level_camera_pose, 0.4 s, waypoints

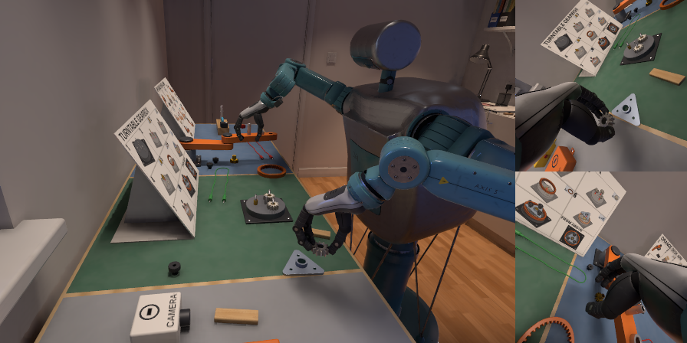R -17 307 1060, 0 100 0, -98 0 18, 42, tips 15 18 124, 24 75 125, 7 75 125. L 138 346 478, 0 100 -1, 92 0 -40, 26, tips 16 -26 124, 24 -66 126, 7 -68 125. Base. Camera 440, 2 38 92, 100 -5 0
R496577515500600500402500518042t500500500i500500500m500500500 L534587369500600499592500460026t500500500i500500500m500500500 B500500500

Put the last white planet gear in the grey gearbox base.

L518584406500600500564499423011t501490497i499504499m500506498
